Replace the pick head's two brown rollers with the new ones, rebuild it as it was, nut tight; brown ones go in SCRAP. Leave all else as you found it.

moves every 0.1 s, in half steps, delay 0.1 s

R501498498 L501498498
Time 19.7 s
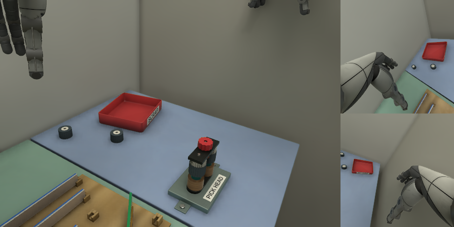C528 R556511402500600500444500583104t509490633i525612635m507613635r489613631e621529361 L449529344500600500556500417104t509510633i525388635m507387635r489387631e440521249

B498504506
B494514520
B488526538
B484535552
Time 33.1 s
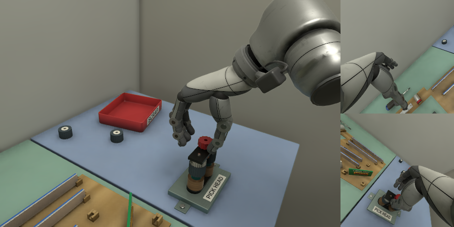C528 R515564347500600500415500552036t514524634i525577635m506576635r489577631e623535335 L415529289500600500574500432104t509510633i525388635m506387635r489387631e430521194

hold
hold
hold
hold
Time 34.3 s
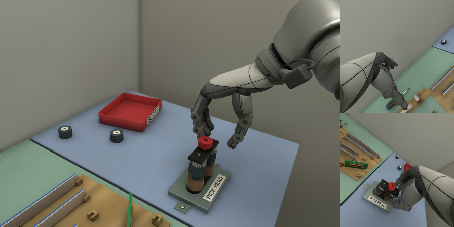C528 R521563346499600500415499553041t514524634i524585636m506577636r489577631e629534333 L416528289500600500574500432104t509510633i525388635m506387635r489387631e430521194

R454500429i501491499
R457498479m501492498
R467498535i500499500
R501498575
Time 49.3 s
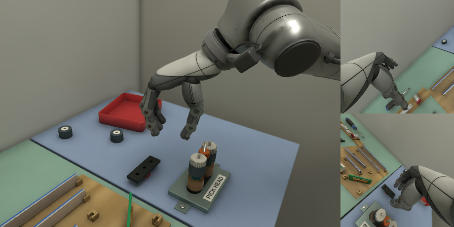C528 R506559346499600501403499524036t514525634i525576636m507577636r489577631e617527344 L415529289500600500574500432104t509510633i525388635m506387635r489387631e430521194

R559526476497468500500
R532544486499478499500
R514548494500486500500
R504534496
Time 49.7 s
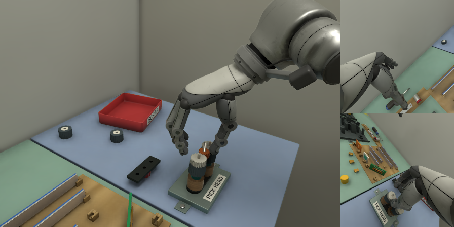C528 R514567343499600500400499506036t514525634i525576636m507577636r489577631e627523342 L415529289500600500574500432104t509510633i525388635m506387635r489387631e430521194

R501518496
R501506496
hold
R501498499
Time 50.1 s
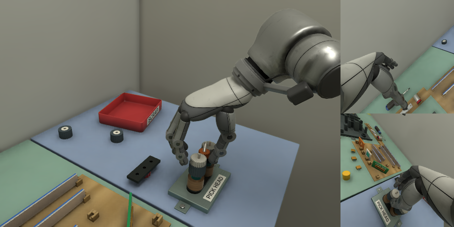C528 R514569342498600500400498505036t514525634i525576636m507577636r489577631e628524341 L415529289500600500574500432104t509510633i525388635m506387635r489387631e430521194

hold
Rt501505500i500494500m500496500r500496500
Rt501506500i500493500m500492500r500493500
Rt501506500i500493500m500494500r500493500
Rt501505500i500493499m500494499r500495500
Rt501504500m500495499r500495500
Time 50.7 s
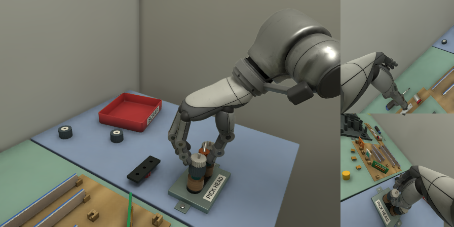C528 R514569342498600500400498505023t515530634i525570636m507570636r489570631e628524341 L415529289500600500574500432104t509510633i525388635m506387635r489387631e430521194

Rt500502499i500497499m500499499r500494500
Rt500505499i500497499r500494500
Rt500505498
R501492499t501507499i499495499m500498500r500497500
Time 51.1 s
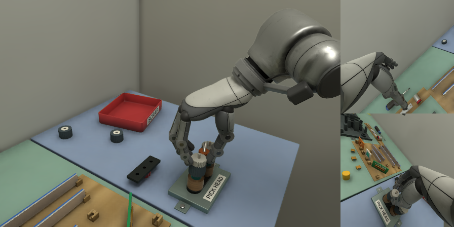C528 R514569342498600500400498505022t515531634i525568636m507569635r489563632e628524341 L415529289500600500574500432104t509510633i525388635m506387635r489387631e430521194

R501478499m500497500
R500460497
R500446497
R496442507500502500500
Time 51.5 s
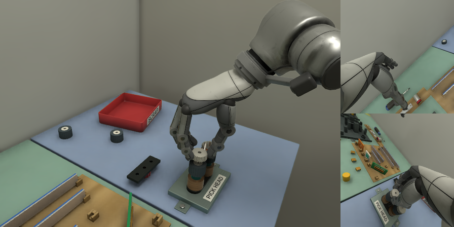C528 R514564342498600500400498505021t515531635i525568636m507568635r489561632e628521344 L415529289500600500574500432104t509510633i525388635m506387635r489387631e430521194

R487452523500508500500
R474470545500514500500
R461490568500522500500
R456510579500526500500
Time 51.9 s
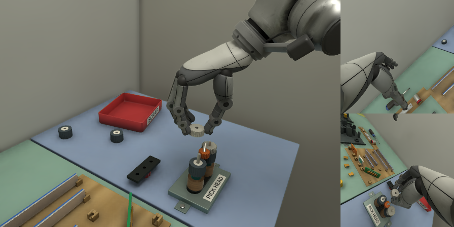C528 R510555350498600500401498513021t515531635i525568636m507568635r489561632e622518348 L415529289500600500574500432104t509510633i525388635m506387635r489387631e430521194

R458530573500524500500
R466548559501518501500
R477562542501514501500
R487572526503510500500
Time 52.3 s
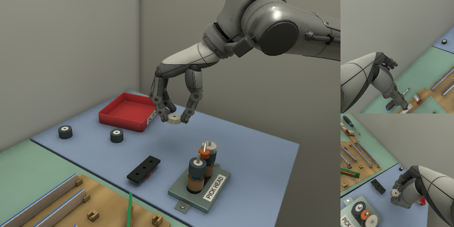C528 R501563365499600499404499529021t515531635i525568636m507568635r489561632e613524347 L415529289500600500574500432104t509510633i525388635m506387635r489387631e430521194

R492578514503506500500
R496576507
R497572503501502501500
R500558500
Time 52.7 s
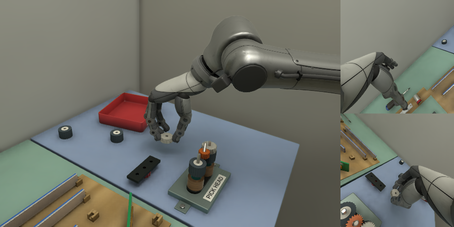C528 R500579368499600500405499532021t515531635i525568636m507568635r489561632e610532342 L415529289500600500574500432104t509510633i525388635m506387635r489387631e430521194

R503538497
R503520497
hold
hold
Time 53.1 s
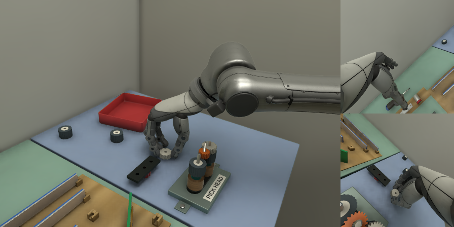C528 R500587369498600500406499533021t515531635i525568636m507568635r489561632e610534340 L415529289500600500574500432104t509510633i525388635m506387635r489387631e430521194

hold
R500500497t500503499i500498499m500499499
Rt500499500i500499500m500499500
R501500499i500501500m500501500r500501500
Rt500499500
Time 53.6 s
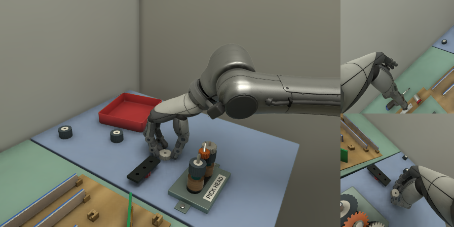C528 R499587368498600500406498533022t515530635i525568636m507568635r489561632e610534340 L415529289500600500574500432104t509510633i525388635m506387635r489387631e430521194

R501500499t500499500i500501500m500502500r500502500
R501498499t500498500i500501500m500502500r500502500
R501484499t499494500i500506500m500505500r500506500
R501464499t499491500i500508500m500507500r500511500
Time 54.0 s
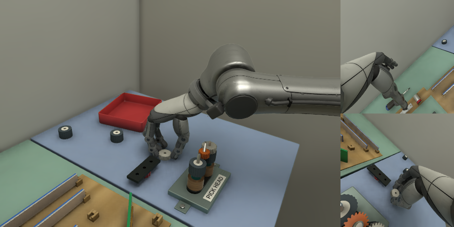C528 R499587368499600500406499533025t515529634i525570636m507570636r489563632e610534340 L415529289500600500574500432104t509510633i525388635m506387635r489387631e430521194

R504432496t499496500m500505500r500511500
R508408491500502500500i500502500r500509500
R522398482500508500500t500502500
R536404471500512500500
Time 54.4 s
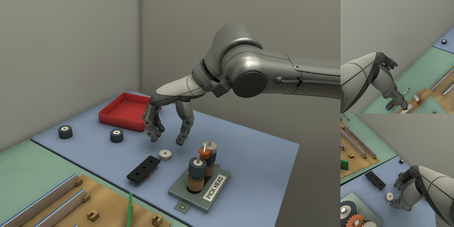C528 R501572367498600500406498534037t514524634i525577636m507576636r489576632e613528344 L415529289500600500574500432104t509510633i525388635m506387635r489387631e430521194

R552430456499516499500
R566458447499520499500
R570488445500520500500
R564512450499518499500e551514466
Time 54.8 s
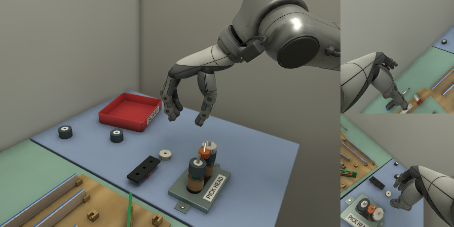C528 R512559358498600501411498546035t514525634i525576636m507576636r489577632e625527341 L415529289500600500574500432104t509510633i525388635m506387635r489387631e430521194

R541536465500512497500e532520469
R521550481500506497500
R507544493
R501528496
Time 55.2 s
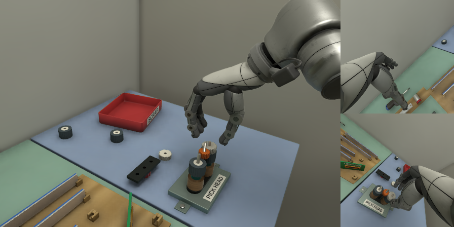C528 R520567352499600501415499553035t514525634i525576636m507576636r489577632e630531335 L415529289500600500574500432104t509510633i525388635m506387635r489387631e430521194

R501512499
hold
hold
hold
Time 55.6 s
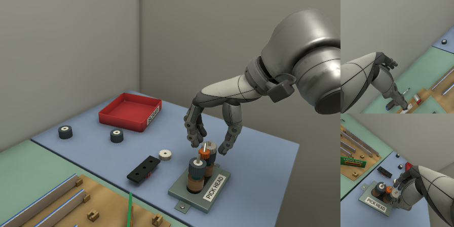C528 R520569353499600501415499553035t514525634i525576636m507576636r489577632e630532334 L415529289500600500574500432104t509510633i525388635m506387635r489387631e430521194

R500498497t501503500i500496500m500498500r500498500
Rt501506500i500492500m500494500r500494500
Rt501506500r500491500
Rt501505500i500493499m500494500r500494500
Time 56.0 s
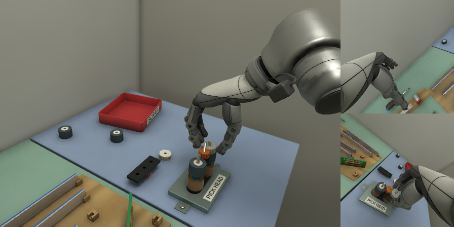C528 R520569352499600501415499552025t515530634i525570636m507571636r489572632e630532334 L415529289500600500574500432104t509510633i525388635m506387635r489387631e430521194

Rt501505500m500494500r500494500
Rt500502499m500499499r500495500
Rt500505498i499496499r500495500
R501486499t500505498
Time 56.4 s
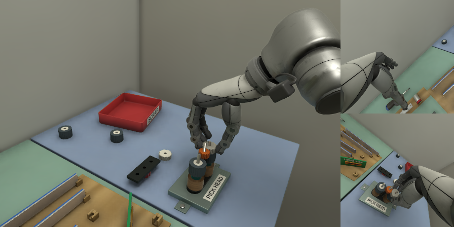C528 R520569352499600501415499552022t515531634i525568636m507569635r489565632e630532334 L415529289500600500574500432104t509510633i525388635m506387635r489387631e430521194

R501472499t501507499i499494499m500498500r500497500
R500454497t500506499
R500444500
R492448514500496500500
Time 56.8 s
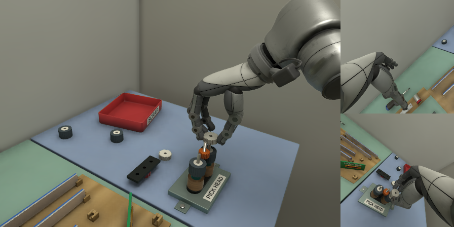C528 R520561353499600501415499553021t515531634i525568636m507568635r489562632e629528337 L415529289500600500574500432104t509510633i525388635m506387635r489387631e430521194

R481462532500492500500
R468480558500486500500
R458500576500482500500
R459520579500482500500
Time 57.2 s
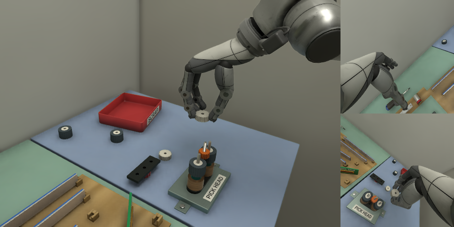C528 R514557364499600500410499544021t515531634i525568636m507568635r489562632e624522345 L415529289500600500574500432104t509510633i525388635m506387635r489387631e430521194

R462536569501484501500
R472554550500486503500
R481566535501490501500
R489574523501494501500
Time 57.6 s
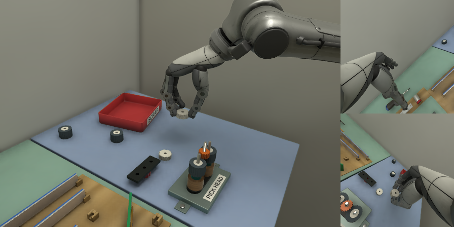C528 R507568376499600500406499535021t515531634i525568636m507568635r489562632e617522347 L415529289500600500574500432104t509510633i525388635m506387635r489387631e430521194

R493574513
R496572504501498501500
R500566500
R501548499
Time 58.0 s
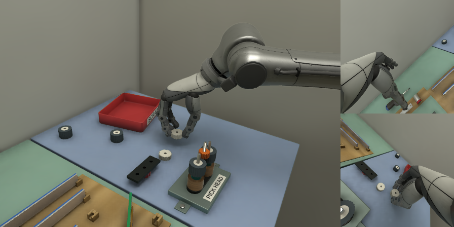C528 R506583379499600500406499533021t515531634i525568636m507568635r489562632e614528344 L415529289500600500574500432104t509510633i525388635m506387635r489387631e430521194

R503528497
R500510497
R500502497
hold
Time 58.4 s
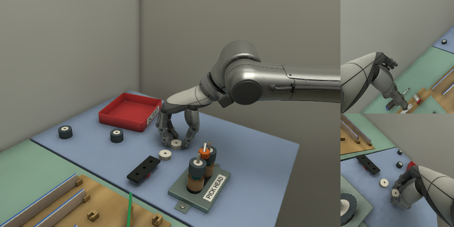C528 R506587379499600500406499533021t515531634i525568636m507568635r489562632e614530343 L415529289500600500574500432104t509510633i525388635m506387635r489387631e430521194

hold
R501500499t500503499i500497499
Rt500501500i500499500m500499500
Rt500499500i500501500m500501500r500501500
R500500497
Rt500499500i500501500m500502500r500502500
R501498499t500498500i500502500m500502500r500502500
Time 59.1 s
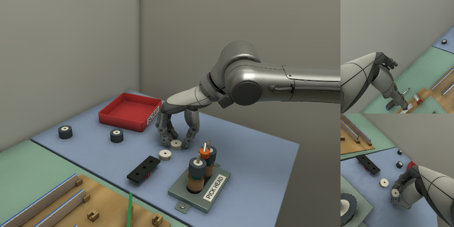C528 R506587379498600500406499533023t515530634i525569636m507569635r489562632e614530342 L415529289500600500574500432104t509510633i525388635m506387635r489387631e430521194

R501488499t499495500i500506500m500505500r500506500
R500470497t499492500i499510499m500506500r500510500
R501442493t499496500i499506499r500512500
R504420487t500500499
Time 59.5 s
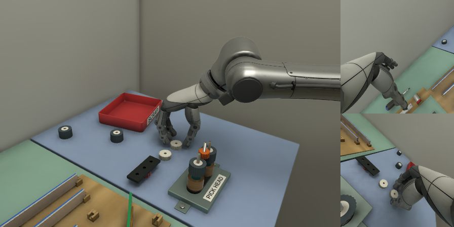C528 R506583379498600500406498533035t514524634i525576636m507575635r489570632e615528344 L415529289500600500574500432104t509510633i525388635m506387635r489387631e430521194

R511410474t500502500i500499500
R516412457500498500500
R524428437
R527444421
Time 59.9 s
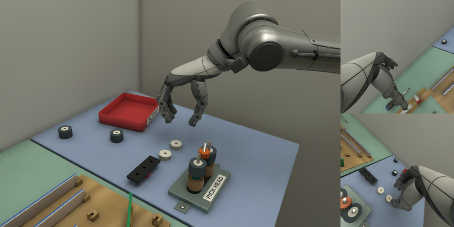C528 R508565372498600501405498532035t514525634i525576635m507576636r489577632e621522346 L415529289500600500574500432104t509510633i525388635m506387635r489387631e430521194

R531466411499498499500
R533486410499496499500
R529506420
R522522436
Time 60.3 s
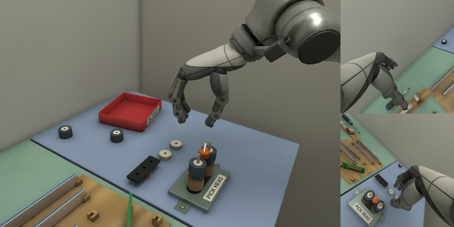C528 R515559354498600501405498531035t514525634i525576635m507576636r489577632e628523342 L415529289500600500574500432104t509510633i525388635m506387635r489387631e430521194

R512536461499498499500
R505544483
R503538494
R501524496
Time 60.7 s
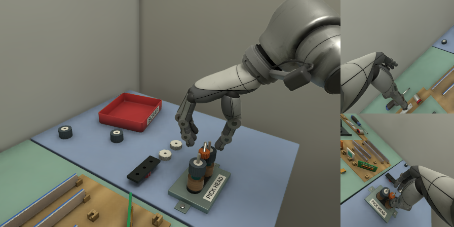C528 R517567347499600500405499530035t514525634i525576635m507576636r489577632e630528338 L415529289500600500574500432104t509510633i525388635m506387635r489387631e430521194

R501510499
R501502499
hold
hold
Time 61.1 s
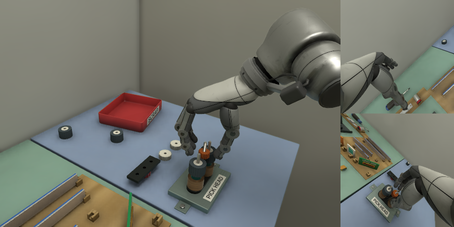C528 R517569347499600500405499530035t514525634i525576635m507576636r489577632e630529337 L415529289500600500574500432104t509510633i525388635m506387635r489387631e430521194

Rt501504500i500496500m500496500r500496500
Rt501507500i500493500m500492500r500492500
Rt502510500i500490500m500490500r500489500
Rt502511500i500489500m500489500r500489500
Rt501506500i500494500m500494500r500494500
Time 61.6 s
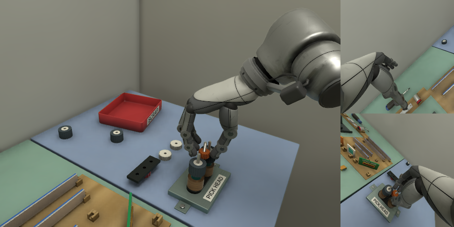C528 R517569347499600500405499530016t516535634i525567636m507566636r489566632e630529337 L415529289500600500574500432104t509510633i525388635m506387635r489387631e430521194

Rt500500499i500498499m500499499r500495500
Rt500504498i500496498m500500499r500496500
Rt500504498i500498499
R500492497m500498500
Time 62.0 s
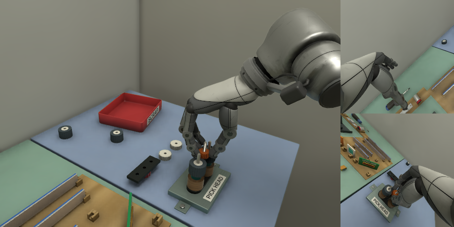C528 R517569347499600500405499530013t516535634i525565635m507564635r489560632e630529337 L415529289500600500574500432104t509510633i525388635m506387635r489387631e430521194

R500484497
R501470499t500503500
R501454499
R500446497m500498499
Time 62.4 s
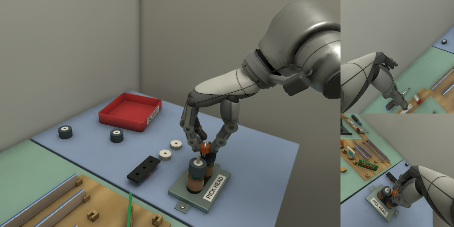C528 R517563347499600500405499530013t516535634i525565635m507564636r489560632e630526339 L415529289500600500574500432104t509510633i525388635m506387635r489387631e430521194

R500452497t500504499i500498500r500499500
R490462502
R472476504
R447492510
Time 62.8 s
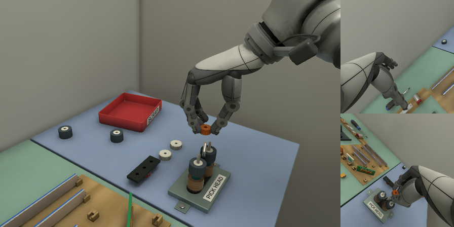C528 R514555348499600500405499530012t516536634i525565636m507564636r489559632e626523343 L416529289500600500574500432104t509510633i525388635m506387635r489387631e430521194

R423506515500502500500
R410514517
R409520518501502501500
R411526518t500504499i499497499m499497499
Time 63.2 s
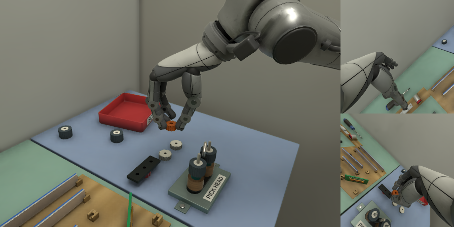C528 R496559352499600500405499531012t516536634i525565636m507564636r489559632e607528346 L415529289500600500574500432104t509510633i525388635m506387635r489387631e430521194

R416532517501502501500
R423540515
R430548513501502501500t500505499
R441556510
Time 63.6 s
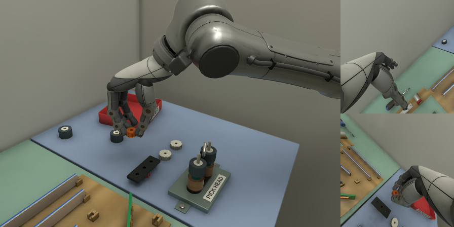C528 R479567356499600500405500532012t516536634i525564636m506563635r489559632e591532344 L415529289500600500574500432104t509510633i525388635m506387635r489387631e430521194

R454564508
R470568505
R483566503
R494554500
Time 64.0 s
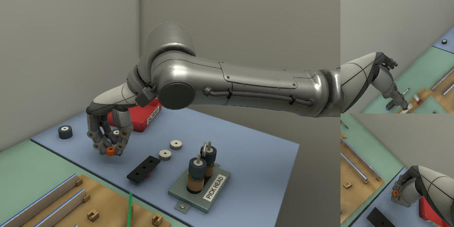C528 R471581358499600500405499532012t516536634i525564636m506563635r489559632e583536340 L415529289500600500574500432104t509510633i525388635m506387635r489387631e430521194

R501538499
R504520498t500504499
hold
Rt499504499
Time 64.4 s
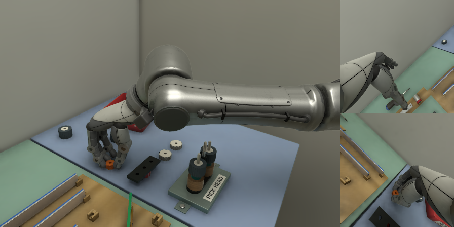C528 R471587358499600500405499532012t516536634i525564636m506563635r489559632e583539338 L415529289500600500574500432104t509510633i525388635m506387635r489387631e430521194

Rt499504499
Rt499504499
R501500499t500502500i500499500m500499500
Rt500501500i500501500m500501500
R501500499t500499500r500501500
Ri500501500
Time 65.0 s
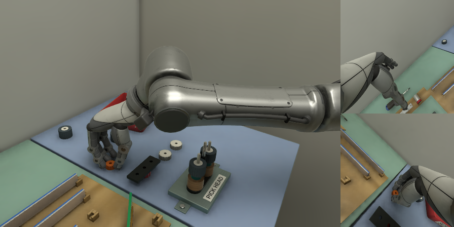C528 R471587358499600500405499533013t516535635i525565636m506564636r489559632e583539338 L415529289500600500574500432104t509510633i525388635m506387635r489387631e430521194

R501500499t500499500i500501500m500501500r500502500
Rt500498500i500501500r500502500
R501492499t499494500i500505500m500505500r500506500
R501478499t498490500i500508500m500509500r500511500
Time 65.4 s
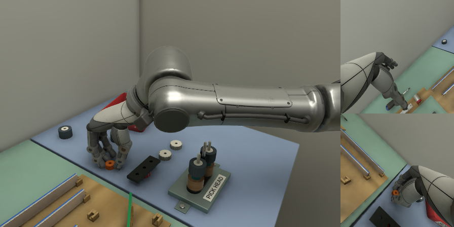C528 R471587358499600500405499533016t516534634i525566636m506566636r489561632e583539338 L415529289500600500574500432104t509510633i525388635m506387635r489387631e430521194

R507456498t498489500i500510500m500511500r500515500
R517432494500498500500t499493500i500508500m500509500r500514500
R534420488500496500500e528466532
R555420480499492499500e546464533
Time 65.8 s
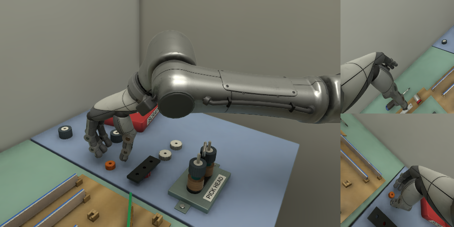C528 R473576357498600501405498532038t514523634i525577636m506577636r489577632e587534342 L415529289500600500574500432104t509510633i525388635m506387635r489387631e430521194

R574430474499488499500e563468526
R588444468499486499500e577470520
R594458465499486499500
R598468463499486499500
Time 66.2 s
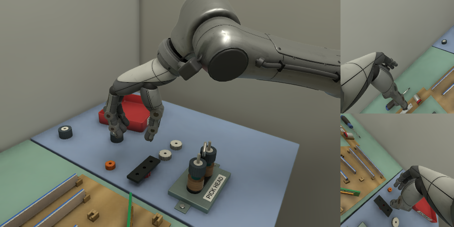C528 R489563351498600501403498524039t514523634i525578636m506578636r489579632e604528346 L415529289500600500574500432104t509510633i525388635m506387635r489387631e430521194

R597478465499484499500
R592490466499484499500
R576510472497488497500
R552534480497492497500
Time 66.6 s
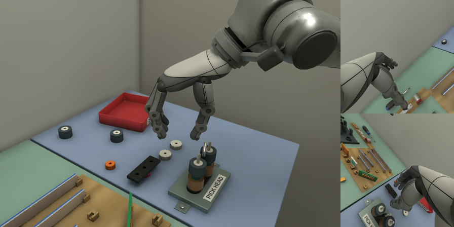C528 R509559344498600501401498513039t514523634i525578636m506578636r489579632e623522345 L415529289500600500574500432104t509510633i525388635m506387635r489387631e430521194

R527548489
R511556494
R501550496
R501536499501500499500
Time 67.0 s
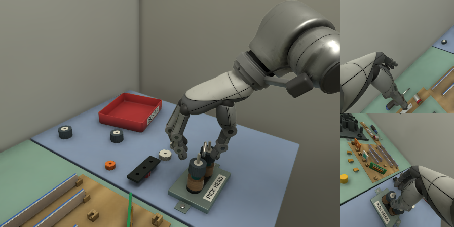C528 R514570342499600499401499511039t514523634i525578636m506578636r489579632e627526341 L415529289500600500574500432104t509510633i525388635m506387635r489387631e430521194

R503518497
hold
R500498497
hold
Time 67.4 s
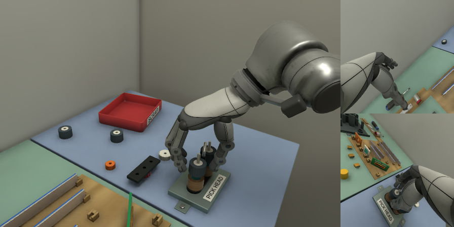C528 R514574342500600500401500511039t514523634i525578636m506578636r489579632e627527340 L415529289500600500574500432104t509510633i525388635m506387635r489387631e430521194

hold
Rt501506500i500495500m500496500r500496500
Rt501507500i500494500m500492500r500492500
Rt501507500i500494500m500494500
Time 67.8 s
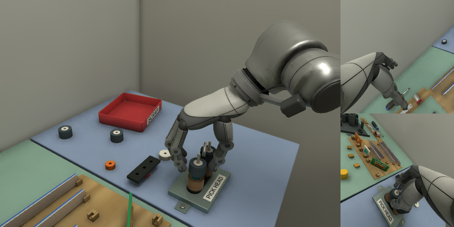C528 R514573342500600500401500511032t515527634i525574636m506575636r489576632e627527340 L415529289500600500574500432104t509510633i525388635m506387635r489387631e430521194

Rt501505500i500494500m500494500r500494500
Rt500502499i500498499m500499499r500494500
Rt500506498i499497499m500499499
Rt501509498i499496499m500499499
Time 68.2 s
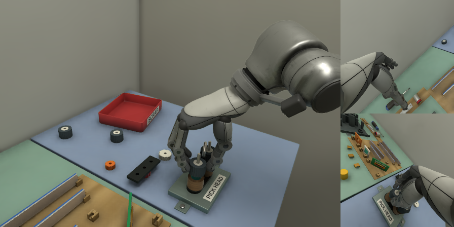C528 R514573342500600500401500511026t515529634i525571635m506571635r489568632e627527340 L415529289500600500574500432104t509510633i525388635m506387635r489387631e430521194

Rt501509498
R500494497t501509498i500495499m500498499r500499500
R500484497t500509498m500497499
R500468497t500509498i500494498
